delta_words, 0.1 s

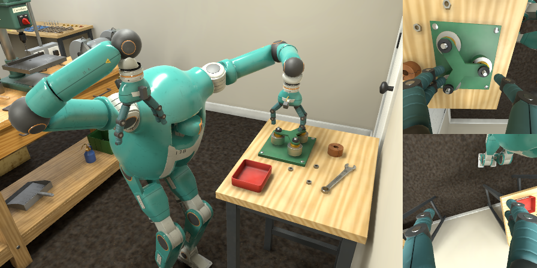R -191 430 789, 0 100 0, 68 0 73, 126, tips 0 -75 146, 12 74 147, -12 74 147. L 308 627 1136, -1 100 3, -88 -2 47, 90, tips 0 54 146, 12 -54 147, -12 -53 147. Base. Camera 1591, -3 50 87, 100 5 0

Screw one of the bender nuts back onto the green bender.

R right 0 L left 1 up 5 near 12 tipaway 0 close 16t500493500i500511498m500512497
